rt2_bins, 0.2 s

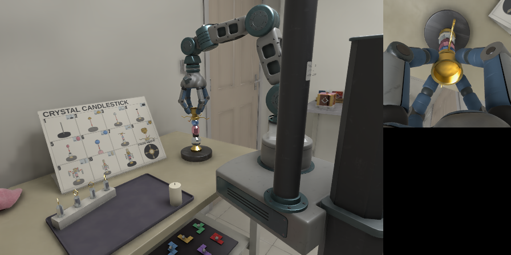R 503 24 220, 0 0 -100, 100 -8 0, 41, tips 0 -30 157, 30 0 157, 0 30 157, -30 0 157. Base. Camera -323 558 421, 82 -51 -28, -54 -84 -4

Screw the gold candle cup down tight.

0 127 128 128 128 128 49 213 128 128 128 128 128 128 128 128 128 128 128 128 128 128 128
